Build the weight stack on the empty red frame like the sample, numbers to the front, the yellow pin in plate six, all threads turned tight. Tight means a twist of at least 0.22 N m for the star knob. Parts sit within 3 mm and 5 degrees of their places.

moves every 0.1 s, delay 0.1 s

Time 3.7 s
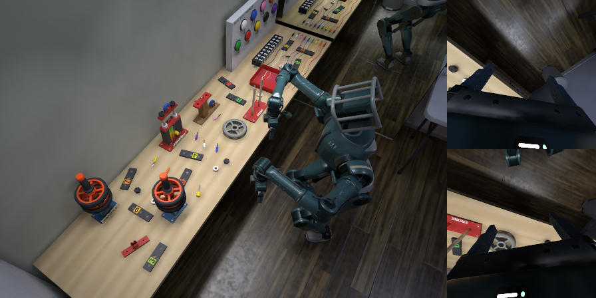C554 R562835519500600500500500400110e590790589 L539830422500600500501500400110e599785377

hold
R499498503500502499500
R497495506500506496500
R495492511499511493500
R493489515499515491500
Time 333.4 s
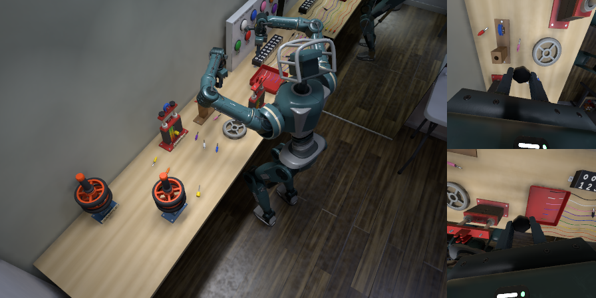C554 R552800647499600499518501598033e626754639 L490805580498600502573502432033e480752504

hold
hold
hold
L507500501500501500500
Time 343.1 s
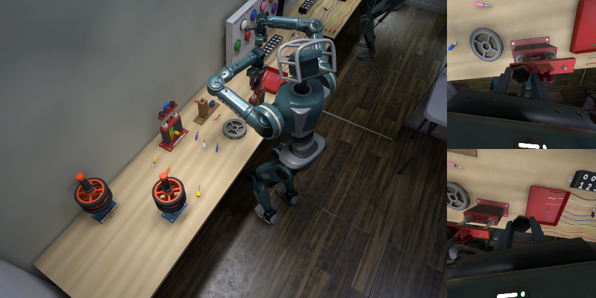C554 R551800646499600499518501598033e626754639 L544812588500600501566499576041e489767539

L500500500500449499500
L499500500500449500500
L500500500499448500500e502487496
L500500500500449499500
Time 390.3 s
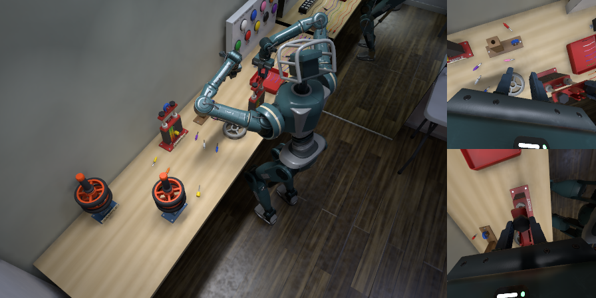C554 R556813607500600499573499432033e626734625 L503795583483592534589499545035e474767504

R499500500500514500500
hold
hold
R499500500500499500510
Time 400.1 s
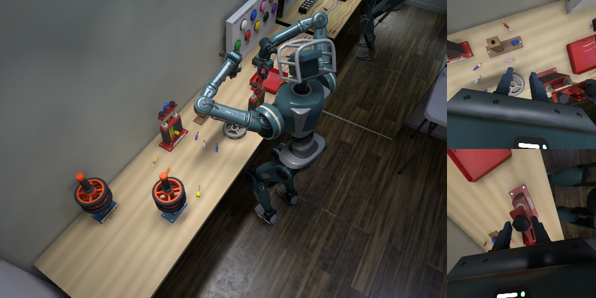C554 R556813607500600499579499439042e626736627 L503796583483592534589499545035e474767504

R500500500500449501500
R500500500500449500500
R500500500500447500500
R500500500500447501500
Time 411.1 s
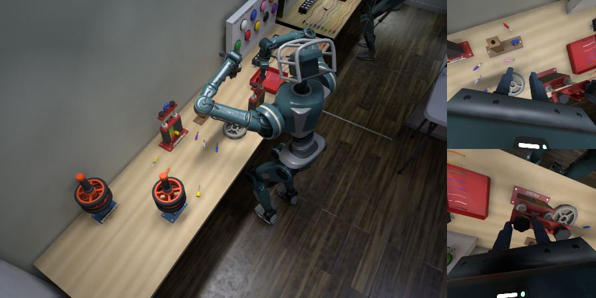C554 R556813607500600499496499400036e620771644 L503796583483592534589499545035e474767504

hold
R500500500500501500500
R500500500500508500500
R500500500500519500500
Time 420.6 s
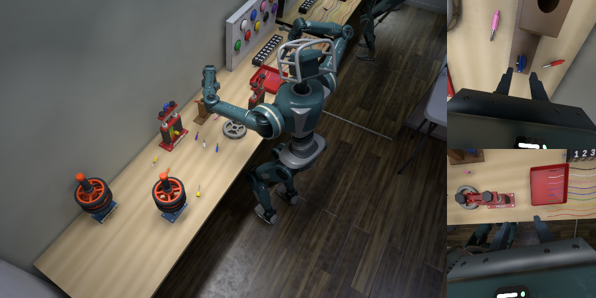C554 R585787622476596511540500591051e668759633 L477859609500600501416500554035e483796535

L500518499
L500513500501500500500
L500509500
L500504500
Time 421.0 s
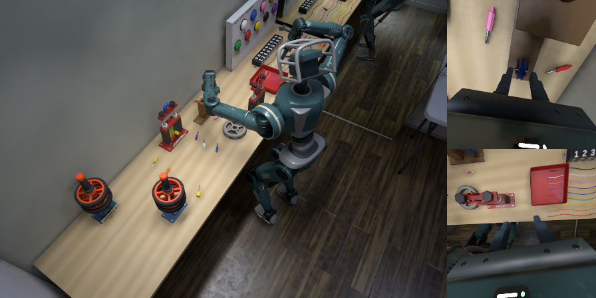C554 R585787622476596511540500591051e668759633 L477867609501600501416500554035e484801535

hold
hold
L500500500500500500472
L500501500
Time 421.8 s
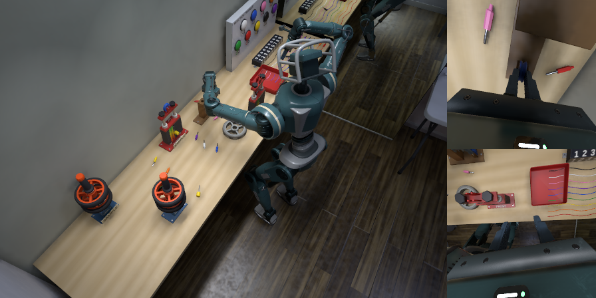C554 R585787622476596511540500591051e668759633 L477868609501600501416500554013e484801535

hold
L500499500
L500493500
L500485500
L500479500
L501475500e497485499
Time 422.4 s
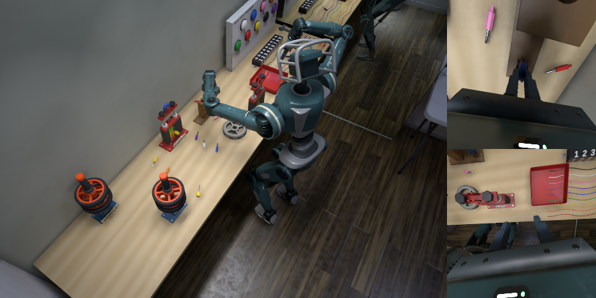C554 R585787622476596511540500591051e668759633 L477864609501600502416500554013e483799534

L506472499e497484499
L512468497e496482497
L519463495
L525459494
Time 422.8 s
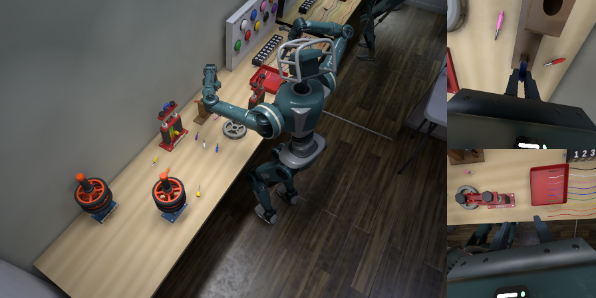C554 R585787622476596511540500591051e668759633 L481851608501600502416500554013e481791532

L530456494
L533455494
L535456495
L536456495
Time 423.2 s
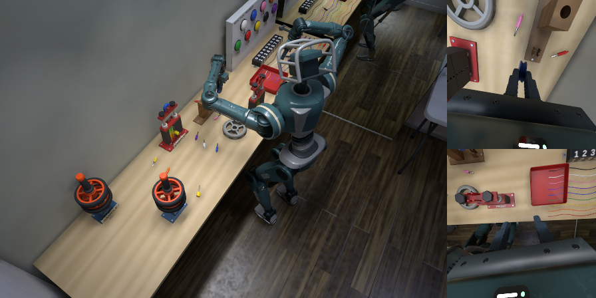C554 R585787622476596511540500591051e668759633 L495831606501600502416500554013e481782532

L537458496499501500500e508476507
L539459497
L540461498
L542463498e516472511
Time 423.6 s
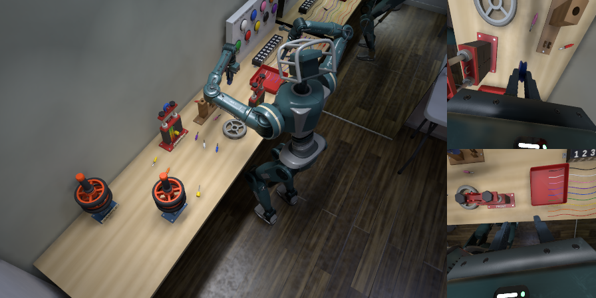C554 R585787622476596511540500591051e668759633 L509815605501600501416500554013e484774535

L545466498e519467510
L546470499
L547478499
L545487499
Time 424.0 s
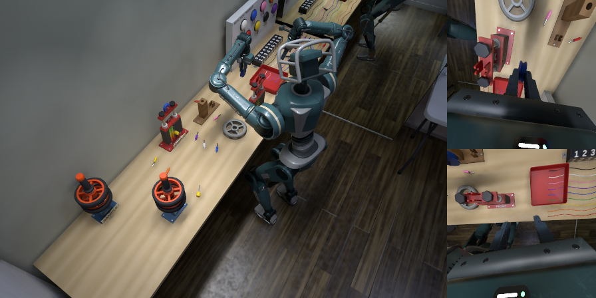C554 R585787622476596511540500591051e668759633 L529799605501600501416500554013e492762541

L539493498
L532498496
L523500496
L514501497
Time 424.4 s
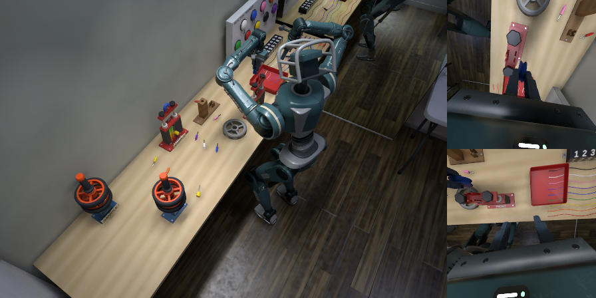C554 R585787622476596511540500591051e668759633 L547795604501600501416500554013e500759547

L507501499
L502500500
hold
hold
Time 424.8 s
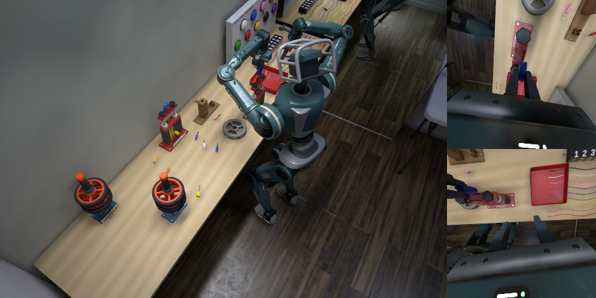C554 R585787622476596511540500591051e668759633 L551796603501600501416501554013e502759548

L498501493e496497495
L497502487500499500500
L496503486
L497505488500499500500
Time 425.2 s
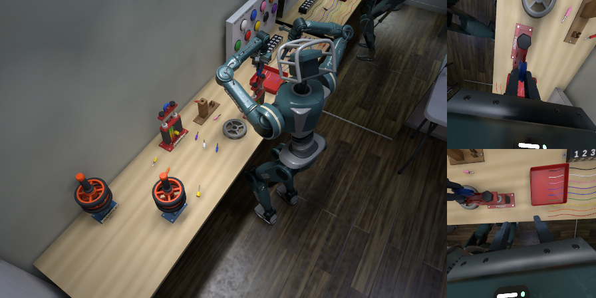C554 R585787622476596511540500591051e668759633 L550796599501600501416500554013e499758545

L499507493
L500509497
L500511499
L500512500
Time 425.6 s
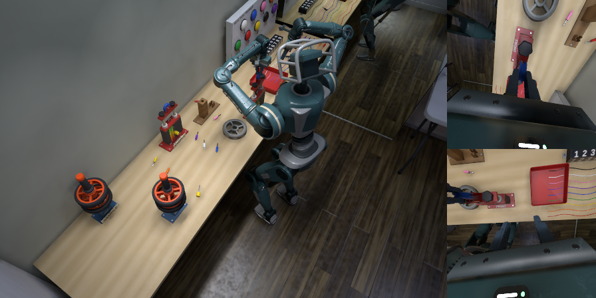C554 R585787622476596511540500591051e668759633 L549800597501600501415500553013e497760544

L500510500
L500508501
L499507500
L499509500
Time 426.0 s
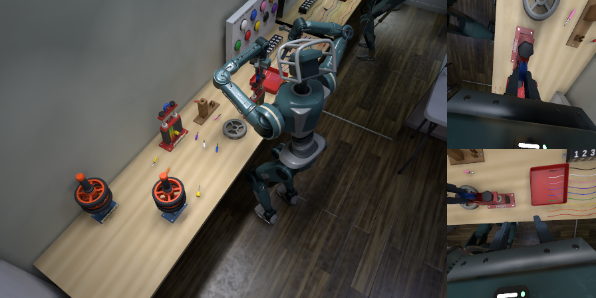C554 R585787622476596511540500591051e668759633 L550803597502600502415500553013e496761545

L498509498
R499500499 L498509497
L498505497
hold
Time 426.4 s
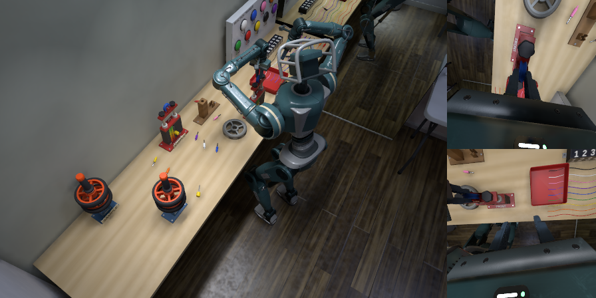C554 R585787622476596511540500591051e668759633 L550806598502600503415500553013e495763545

hold
L498503497498500502513
L498502497498500502517
hold
hold
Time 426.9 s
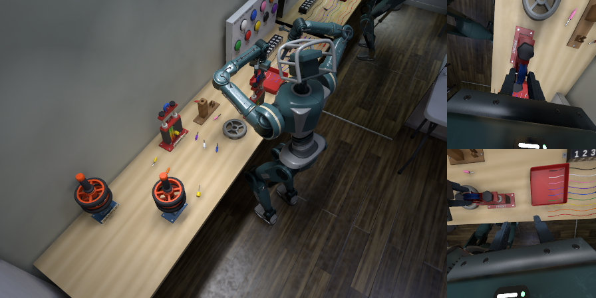C554 R585787622476596511540500591051e668759633 L549806597501600501415500553030e496763545

L500500500500500500500
L500499500
L500491500
L499482499
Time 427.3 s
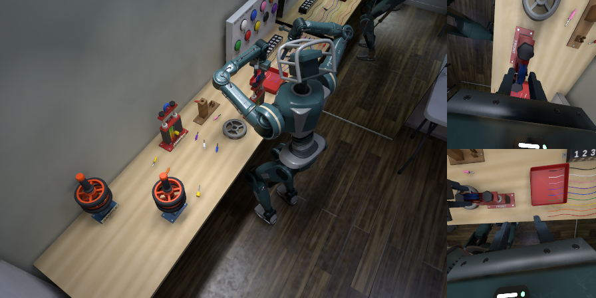C554 R585787622476596511540500591051e668759633 L549805597501600501415500553030e496762545

L493476495
L485474490e493487485
L471484480e481489472
L459497471e472493459
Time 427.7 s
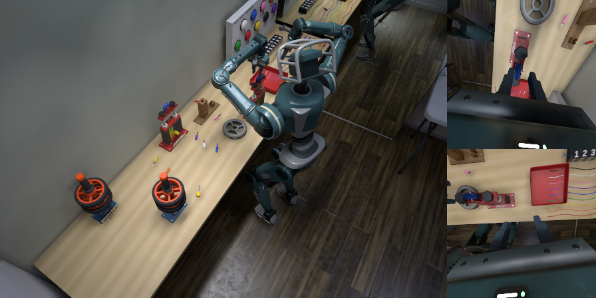C554 R585787622476596511540500591051e668759633 L545796594501600502415500553030e495759541

L454508466499500500500e469502454
L455515465498499501500e471512457
L456521465497499502500e474517459
L457523466496498502504e478518459
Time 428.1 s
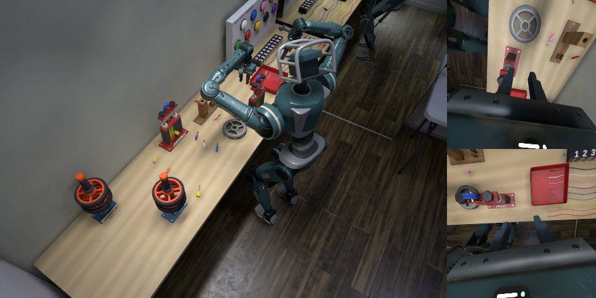C554 R585787622475596511540500591051e668759633 L523801576499600499415500552030e479762518

L458526466496498502500e482520459
L460527467496498502506e486519459
L460529467496498503500
L460530467496498503503
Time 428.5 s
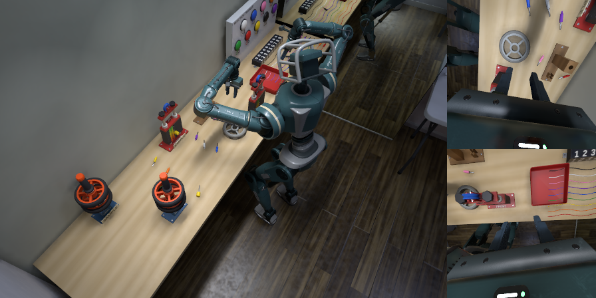C554 R585787622476596511540500591051e668759633 L504814561497600494413500550037e473770499

L461531467496498502500
L462532468496498502504
L462533468496499502500
L463533469496499502500
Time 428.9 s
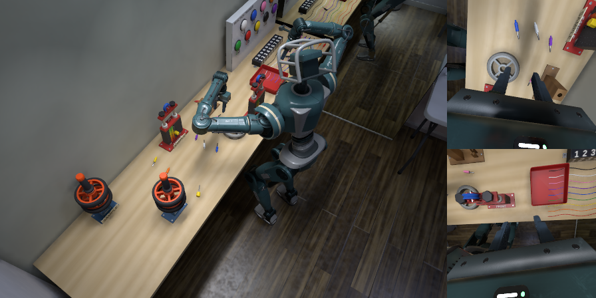C554 R585787622476596511540500591051e668759633 L488828546494599488412501547044e472780481

L463534469497498502500
L464534470497498502500e507511469
L468530473497498502500e507508477
L473526478498499502503e506507483
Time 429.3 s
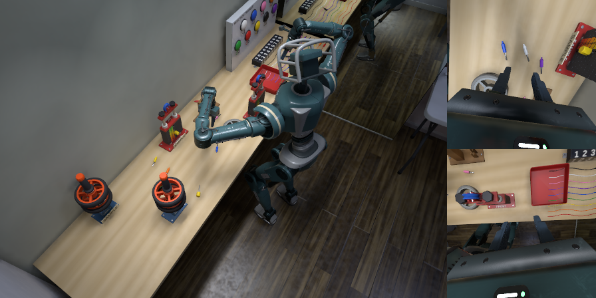C554 R585787622476596511540500591051e668758633 L472843532492598482411501545044e475785467

L481519484498500502500e504506489
L488511489e503502493
L494505495
L498502499500499500500
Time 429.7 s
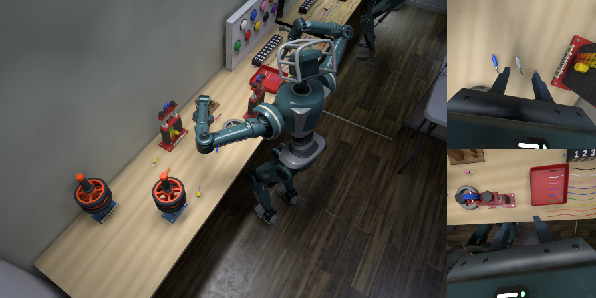C554 R585787622476596511540500591051e668758633 L466849527490598481411500545047e477787463

hold
hold
hold
hold
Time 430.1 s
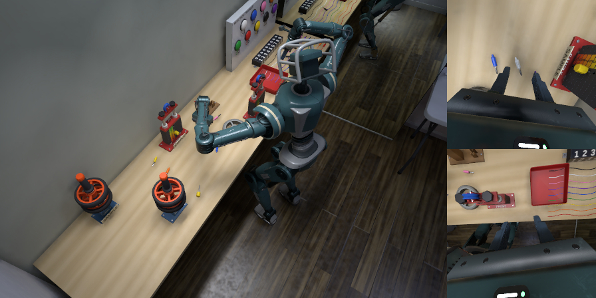C554 R585787622476596511540500591051e668758633 L466849527491598481410500544047e477787464

hold
B495499500
B484496500
B471493500
